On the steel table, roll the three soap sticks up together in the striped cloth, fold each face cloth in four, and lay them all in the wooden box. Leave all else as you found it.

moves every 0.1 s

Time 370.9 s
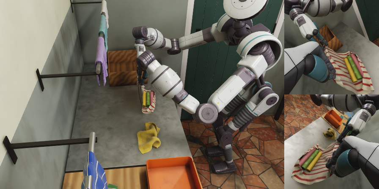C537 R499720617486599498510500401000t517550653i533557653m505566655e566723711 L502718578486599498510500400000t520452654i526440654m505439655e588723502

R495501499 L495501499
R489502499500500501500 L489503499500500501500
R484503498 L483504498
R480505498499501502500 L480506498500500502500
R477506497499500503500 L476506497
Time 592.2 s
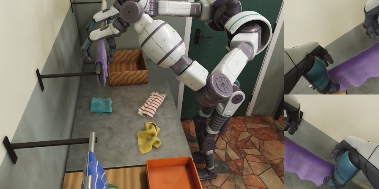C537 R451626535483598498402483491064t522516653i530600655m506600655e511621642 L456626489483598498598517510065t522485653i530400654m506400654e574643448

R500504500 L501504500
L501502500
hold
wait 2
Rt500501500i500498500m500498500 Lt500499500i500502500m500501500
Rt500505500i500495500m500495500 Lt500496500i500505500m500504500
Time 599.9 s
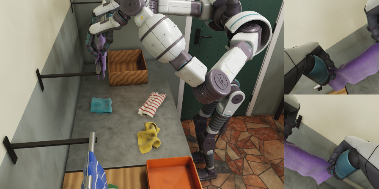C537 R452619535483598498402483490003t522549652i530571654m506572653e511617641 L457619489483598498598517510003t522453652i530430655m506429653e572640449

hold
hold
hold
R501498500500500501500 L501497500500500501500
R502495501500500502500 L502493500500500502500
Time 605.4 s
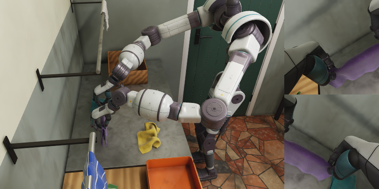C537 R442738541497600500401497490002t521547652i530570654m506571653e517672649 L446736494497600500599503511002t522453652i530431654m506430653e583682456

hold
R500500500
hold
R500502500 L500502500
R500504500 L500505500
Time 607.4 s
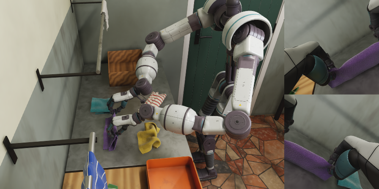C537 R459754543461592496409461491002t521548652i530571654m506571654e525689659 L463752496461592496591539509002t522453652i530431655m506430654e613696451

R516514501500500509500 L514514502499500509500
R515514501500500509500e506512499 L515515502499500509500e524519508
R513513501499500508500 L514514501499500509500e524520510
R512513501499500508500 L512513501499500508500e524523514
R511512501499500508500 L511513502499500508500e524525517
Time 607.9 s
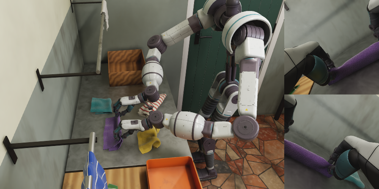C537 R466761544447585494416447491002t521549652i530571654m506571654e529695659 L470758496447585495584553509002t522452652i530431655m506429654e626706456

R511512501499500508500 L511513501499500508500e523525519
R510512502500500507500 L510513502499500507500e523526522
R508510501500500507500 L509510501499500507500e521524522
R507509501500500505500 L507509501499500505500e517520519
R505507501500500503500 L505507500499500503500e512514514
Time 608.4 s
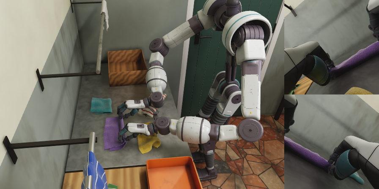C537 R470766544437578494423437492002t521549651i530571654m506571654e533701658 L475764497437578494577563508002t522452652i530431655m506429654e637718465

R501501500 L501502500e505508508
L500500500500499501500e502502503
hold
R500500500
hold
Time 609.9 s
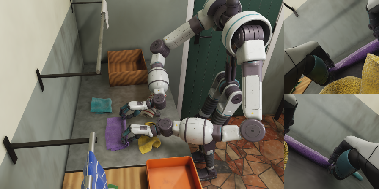C537 R474768545436577494423436492002t521549651i530571654m506571654e534703658 L478766497436577493576564508002t522452652i530430655m506429654e641721469

L501501500
hold
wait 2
R500499500t502509497i500491497m500498499 L501499500t501491497i500509497m500500499
R501499500t501497500i500502499m500506500 Lt500509501i500491500m500486501
R502498500t500482501i500514500m500515500 L502498500t500530502i500473501m500477501
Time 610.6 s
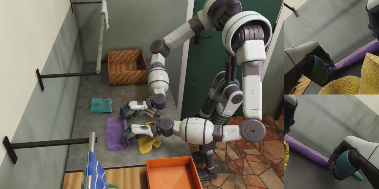C537 R474768545436577494424436492007t521547651i530573654m506575654e535703658 L478766497436577493576564508013t522457652i530426655m506421654e641721469

R503498500t500477502i500518501m500515501 L502497500t500537502i499468500m500474501
R503497500i500516501m500512501 L503498500t500535501i500474499
R503498501t500488501i500507500 L504501500t499531500m500487500
R503499501t500489501 L505503501t499530499
R502497500t500489501 L505502501500501499500t499531498
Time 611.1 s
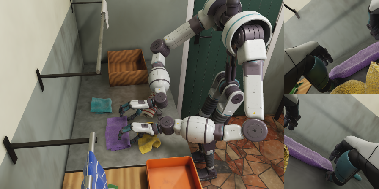C537 R476766545436577493424436492040t522530653i530590655m506590655e535703659 L480763497436576493576565508065t522480653i530394654m506395655e642719467

R503495500500500499500t499489501 L505501501500501498500t499531497
R504494500500500497500 L505499500500500497500t499529497
R503493500501500495500e495494503 L504498500501500495500t500526497
R502490499501500495500e494492503 L504496500501500494500t499524497
R500488499501500494500t500501500e494491503 L501493500501500494500t499517498
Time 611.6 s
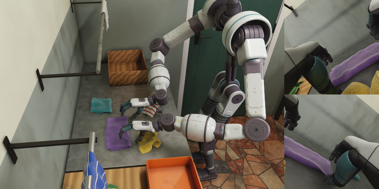C537 R478763545442581494419441491050t521520653i530590655m506590655e533701661 L482760498442581494581558509090t522504651i530394654m506394655e640711459

R500487500501501493500t501505500e494491504 L500491500501500493500t499509499
R499483500501500492500e493489505 L499485500500500492500t499501500
R499481500501500490500t500504500e493487505 L499481500500500491500t500486503
R498481500501500489500e493487505 L498480500501500490500t500482503
R499483500501500490500e493488504 L499482500502500489500t501485502
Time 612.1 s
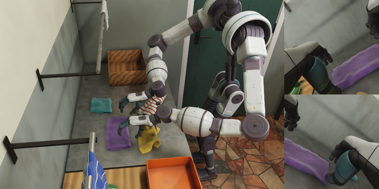C537 R478754545456590496411456491044t521525653i530590655m506590655e530695663 L482752498455589495589545509082t521496653i530394654m506394655e632698449

R499486500501500492500e494490503 L499486499501500491500t500492500
R499489500500500494500e495492501 L499488500501500494500
R499494500500500496500 L500493500501500496500
R500498500
hold
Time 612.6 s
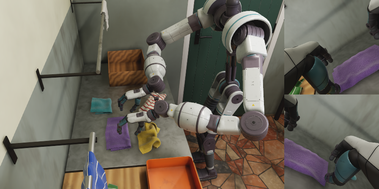C537 R478750545463593496408463491044t521525653i530590655m506590655e527692664 L482748498463593496592537510076t521491653i530394654m506394655e627690445

hold
R500499502 L498500501500503499500
R501497504 L496499502500505498500
R502495507 L495497503500507497500
R503494508500500499500 L495498504500509496500
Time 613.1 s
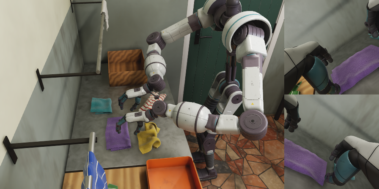C537 R479749547463593496408463491044t521525653i530590655m506590655e527691666 L481748499466594499594534502076t521491653i530394654m506394655e625688443

R504493509 L493497505500511496500
R504492510500500498500 L493498506499512495500
R505491511 L492498506499513494500
R504490512 L491497506500514494500
R505490513501500498500e498493512 L491497507500515494500e478477495
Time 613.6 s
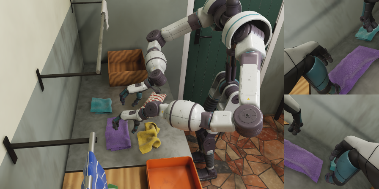C537 R481744553465594496407465490044t521526653i530590655m506590655e527690672 L477747502475597504594525479076t521491653i530394654m506394655e616679440

R505490513e498492512 L491498507500515494500e477478497
R505490513500500498500e499493513 L491498507500516495500
R506490513500500498500e500494513 L492498508500516495500
R505490513500500498500e500494513 L492498508499515495500
R505489512500500498500 L492498508499515496500
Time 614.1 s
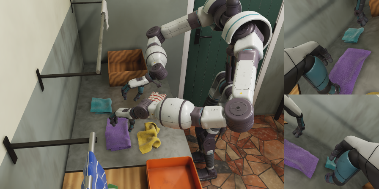C537 R484738560468595496406468490044t521526653i530590655m506590655e527686679 L473745506485599507587516453076t521491653i530394654m506394655e604670440

R505491512 L493500509499515496500
R505492513501500498500 L493501509499515497500
R506491513501500498500 L493501510498516497500
R506491513500500497500 L494503510498518497500
R506491514500500497500 L493504511498519498500
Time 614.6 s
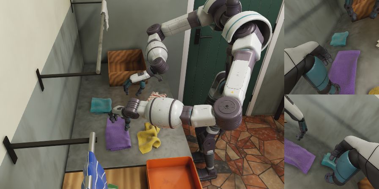C537 R487733567472596497405471490044t521526653i530590655m506590655e528684686 L470746511492599507569510428076t521491653i530394654m506394655e594672445

R506491514500500497500e500492513 L493505511497519498500e476506514
R506490515501501498500e500491513 L493506512497519498500e474505516
R506490515501501497500e501492513 L493506512497519498500
R506490514500500497500e502493514 L495509511497519498500
R507492513500500497500e502494514 L495509510497518498500
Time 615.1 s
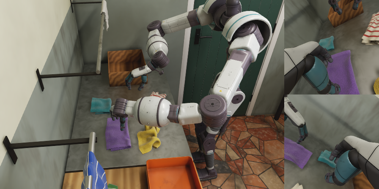C537 R491728574476597497403476490044t521526653i530590655m506590655e529680694 L467750517497600504540504409076t521491653i530394654m506394655e581675453

R507492512 L495509510497517498500
R506492512501500498500 L495509509498515499500
R505494510 L496510508498513499500
R504494509500500498500 L497509506498511499500
R504495507 L498509504499508499500
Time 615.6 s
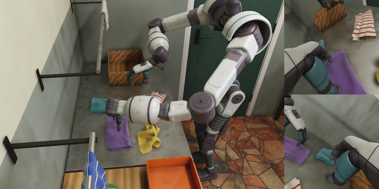C537 R494724580479598498403479490044t521526653i530590655m506590655e530678699 L465755521499600500516500401076t521491653i530394654m506394655e571678462

R504497505 L499510502499505499500
R504498503 L500512501499504500500
R503498502 L500513501500503500500
R502499502 L500513500500502500500
R501500502 L500511500
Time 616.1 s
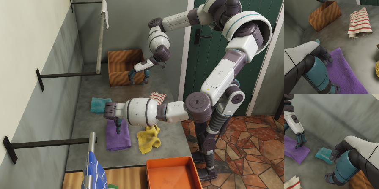C537 R495724581479598498403479490044t521526653i530590655m506590655e531677701 L465761521500600500511500401076t521491653i530394654m506394655e568681467

R501499501 L500508501
R501499501 L500507500
L500507500
L500507500
L500506500
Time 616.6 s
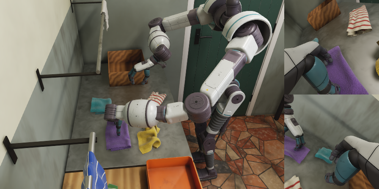C537 R496723582479598498403479490044t521526653i530590655m506590655e531677702 L464765521500600500511500401076t521491653i530394654m506394655e568683468

R500500500 L500505499
L500504500
L500503500
L500502500e498498500
L500502500
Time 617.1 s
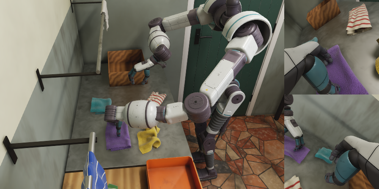C537 R496723582479598498403479490044t521526653i530590655m506590655e531677702 L464767521500600500511500401076t521491653i530394654m506394655e567684469

hold
hold
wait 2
L500500500501500500500t500496500i500505500m500504499
L500501499t500494500i500506500m500505499
L500501499501500500500i500506500m500505500
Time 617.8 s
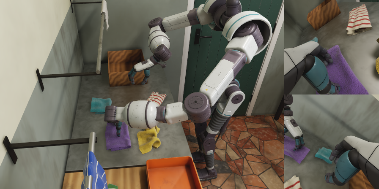C537 R496723582479598498403479490044t521526653i530590655m506590655e531677702 L464767521500600501511501401070t521488653i530398654m506397654e567684469

L500500500501500500500t500495500i500505500m500505500
L500500500t500495500i500505500m500505500
Li500505500m500505500
Lt500496500i500504500m500505500
Lt500496500i500505500m500505500
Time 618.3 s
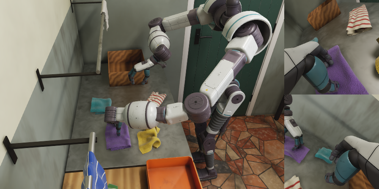C537 R496723582479598498403479490044t521526653i530590655m506590655e531677702 L464767521500600502511502401056t521482653i530405654m506405654e568684469

Lt500496500i500504500m500505500
Lt500496500i500504500m500505500
Lt500496500i500504500m500505500
Lt500496500i500504500m500505500
Lt500496500i500504500m500505500
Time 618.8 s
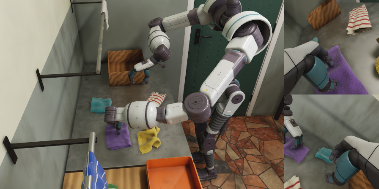C537 R496723582479598498403479490044t521526653i530590655m506590655e531677702 L464767521500600502511502401044t521476653i530412654m506413654e568684469

Lt500496500i500504500m500505500
Lt500496500i500504500m500505500
Lt500496500i500504500m500505500
Lt500496500i500504500m500505500
Lt500495500i500504500m500505500
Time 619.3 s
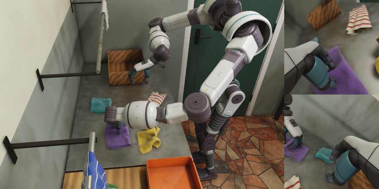C537 R496723582479598498403479490044t521526653i530590655m506590655e531677702 L464767521500600502511502401032t521471653i530418654m506420654e568684469

Lt500495500i500504500m500505500
Lt500495500i500504500m500505500
Lt500495500i500504500m500505500
Lt500495500i500504500m500505500
Lt500495500i500504500m500505500
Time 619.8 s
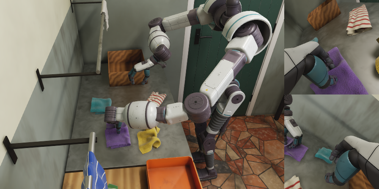C537 R496723582479598498403479490044t521526653i530590655m506590655e531677702 L464767521500600502511502401018t522464653i530424654m506428655e568684469

Lt500495500i500505500m500506500
Lt500494500i500505500m500506500
Lt500494500i500505500m500506499
Lt500493500i500505500m500507499
Lt500492499i500506500m500507499
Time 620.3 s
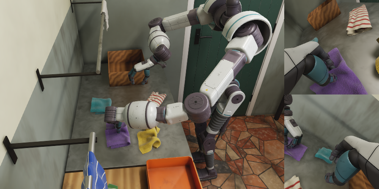C537 R496723582479598498403479490044t521526653i530590655m506590655e531677702 L464767521500600502511502401008t521460654i530430655m506434656e568684469

Lt500497499i500507500m500503499
Li500508498
R500500500 Lt500489497i500506497m500505497
Lt502479494i499510495m501508496
Lt503470491i499512494m501511495
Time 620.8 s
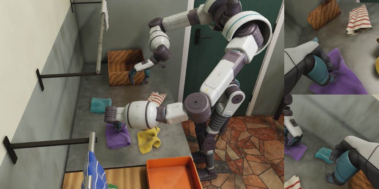C537 R496723582479598498403479490044t521526653i530590655m506590655e531677702 L464767521500600502511502401004t521460654i530435656m506436655e568684469

Lt503469490i499516493m501511495
Li499517492
Li499518492
Lm501512494
L500498500
L500496500
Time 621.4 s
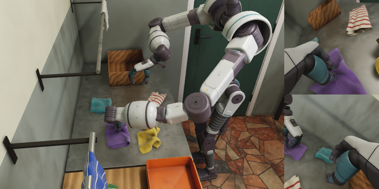C537 R496723582479598498403479490044t521526653i530590655m506590655e531677702 L464766521500600501511501401003t521457654i530433656m506435656e568684468

L500492500
L500490500
L500488500
L500487501
L499486501
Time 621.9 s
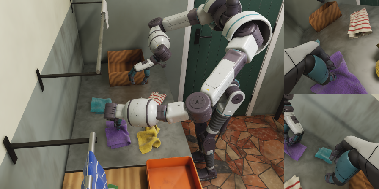C537 R496723582479598498403479490044t521526653i530590655m506590655e531677702 L465761521500600501511501401003t521457654i530433656m506435656e568682467

L499486501499500500500
L500487500
L501487500
L500489500
L500490500e498492497
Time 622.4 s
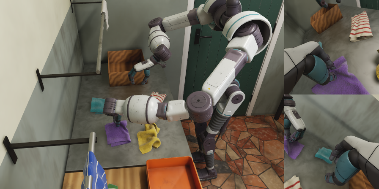C537 R496723582479598498403479490044t521526653i530590655m506590655e531677702 L464754521500600500511500401003t521457654i530433655m506435656e569679465

L500492500e498493497
L500493500
hold
hold
R500499500
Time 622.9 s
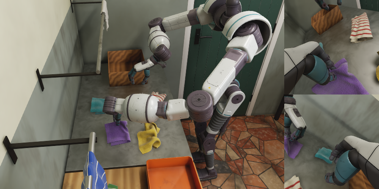C537 R496723582479598498403479490044t521526653i530590655m506590655e531677702 L465752521500600500511500401003t521457654i530433655m506435656e568677464

hold
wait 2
L500498500
L500496500
L499494500
L500493500
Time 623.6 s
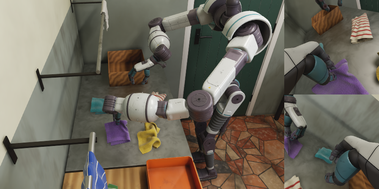C537 R496723582479598498403479490044t521526653i530590655m506590655e531677702 L464750521500600500511500401003t521457654i530433655m506435656e568677463

L500492500
L500491500
L500491500
L500491500
L500492500
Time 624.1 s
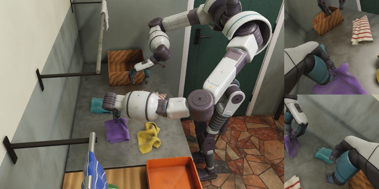C537 R496723582479598498403479490044t521526653i530590655m506590655e531677702 L464745521500600500511500401003t521457654i530433656m506435656e569675462

L500492500
L500494500
L500495500
hold
hold
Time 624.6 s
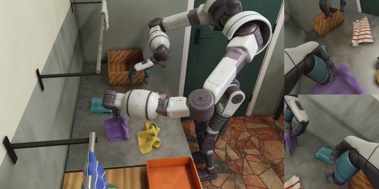C537 R496723582479598498403479490044t521526653i530590655m506590655e531677702 L465743521500600500511500401003t521457654i530433656m506435656e569674462

hold
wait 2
L499493500499499500500
L498485500499497500500
L497479499500495500500
L497481499501493500500
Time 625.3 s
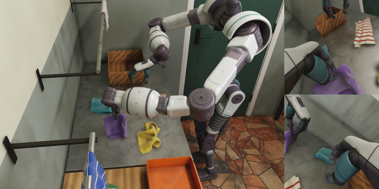C537 R496723582479598498403479490044t521526653i530590655m506590655e531677702 L464738521500600500515500401003t521457654i530433655m506435656e569672460

L495486500501491500500
L493491499500490500500e503493495
L490494498501489500500e502494495
L488494498502487501500e503497496
L486497498502485501500t504472490
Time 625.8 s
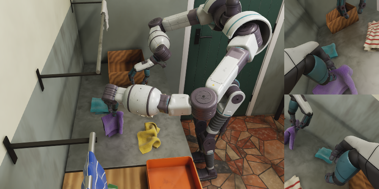C537 R496723582479598498403479490044t521526653i530590655m506590655e531677702 L460733521500600501534501406003t520457654i530433655m506435656e570669458

L483495497502484502500
L481497497502483502500
L480498497502482502500
L478498497503482502500
L478498497503482502500
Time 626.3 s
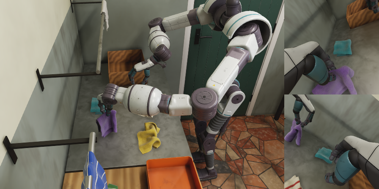C537 R496723582479598498403479490044t521526653i530590655m506590655e531677702 L449731520496600505561506421003t519457654i530433655m506434657e571669458

L479500497502483503500
L480499497501483503500
L480499498501484503500e497496501
L480500498501485504500
L478501497501484504500
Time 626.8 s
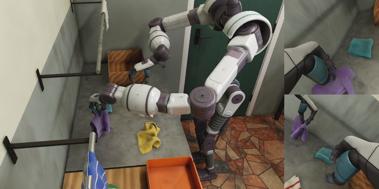C537 R496723582479598498403479490044t521526653i530590655m506590655e531677702 L438730518490599507581512442003t517457654i530433655m506434657e569669459

L478502497501484504500
L476500497501484505500
L475500498501483506500
L475500498501484506500
L476501498501485506500
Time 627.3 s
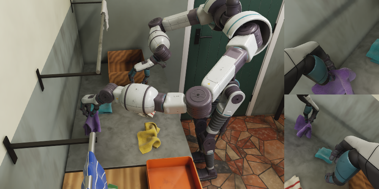C537 R496723582479598498403479490044t521526653i530590655m506590655e531677702 L425731517481598506593520469003t516457653i530434655m506434657e565671463

L477500497501485506500
L479501498500486506500
L482502498500488505500
L484501499500489504500
L487501498500491504500
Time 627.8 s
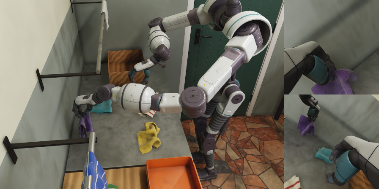C537 R496723582479598498403479490044t521526653i530590655m506590655e531677702 L414730516472596503595528491002t515456653i530434655m506433657e562676470

L491501499500494503500
L495502499
L498499500499499501500
hold
hold
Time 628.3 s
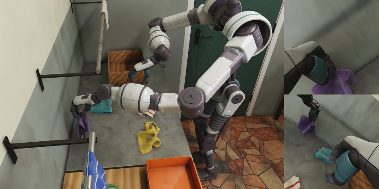C537 R496723582479598498403479490044t521526653i530590655m506590655e531677702 L411730516469595501595531496002t515456653i530434655m506433657e561678472

hold
hold
hold
hold
L500500500
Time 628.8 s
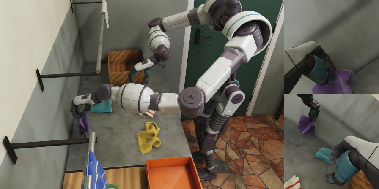C537 R496723582479598498403479490044t521526653i530590655m506590655e531677702 L411730516469595501595531496002t515456653i530434655m506433657e561678472

hold
hold
hold
hold
hold
L496502500500498502500
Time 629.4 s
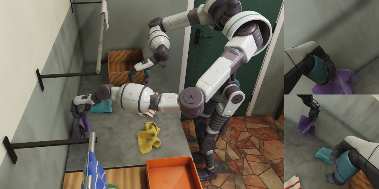C537 R496723582479598498403479490044t521526653i530590655m506590655e531677702 L411730515469595501595531496002t515456653i530434655m506433657e561678472

L493504499500497505500
L493507500500496507500e502511505
L494509498500496508500e504514505
L499509499500498508500t509473491e509518504
L505511499499499508500e514522501
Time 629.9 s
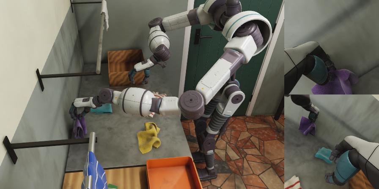C537 R496723582479598498403479490044t521526653i530590655m506590655e531677702 L408734515457590499590543501002t515456653i530434655m505433658e562685475

L511513500499500508500
L515515501500500508500
L516514500500500507500
L516513500500500506500
L515512500500500504500
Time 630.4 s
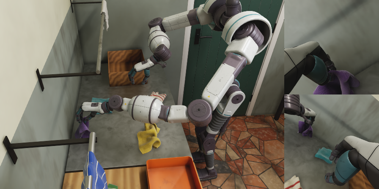C537 R496723582479598498403479490044t521526653i530590655m506590655e531677702 L415741515447585499585553501002t515456653i530434655m505433658e573697474

L515511500500500503500
L515509500500500503500
L516511500
L516509501500500502500
L515508501
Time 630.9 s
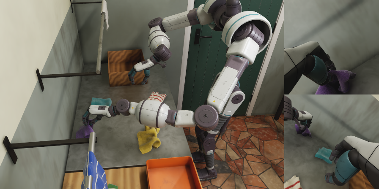C537 R496723582479598498403479490044t521526653i530590655m506590655e531677702 L423745515443582499582557501002t515456653i530434655m505433658e582704473

L515509501499500501500
L515509500
L515510501500500501500e514507497
L515511500
L515511500
